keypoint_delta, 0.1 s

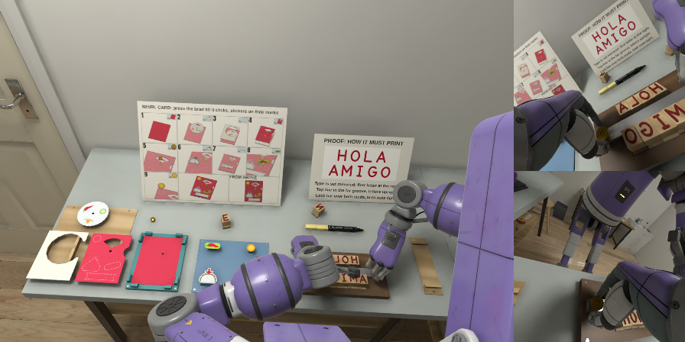R 358 853 436, -1 100 0, -50 -1 -87, 18, tips 15 24 124, 15 70 125, 6 43 74, -10 40 66. L 166 852 445, 1 100 0, 5 0 -100, 17, tips 14 -24 124, 15 -69 125, 6 -43 74, -10 -40 66. Base. Camera 894, 3 74 67, 100 -5 0

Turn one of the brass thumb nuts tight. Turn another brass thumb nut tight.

R499501500486500499520501502t500504500i499496500m500500500r500500500 L501501499513500511487500491t501498500i500505500m500500500r500500499
